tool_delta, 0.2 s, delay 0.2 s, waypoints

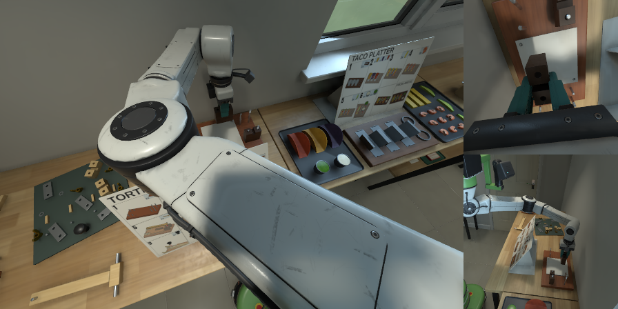R -32 441 413, 0 100 0, 29 0 -96, 30. Base. Head -17 63. Camera 618, 0 89 45, 100 0 0

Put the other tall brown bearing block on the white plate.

R572479499500500499490 B500500500 E500500
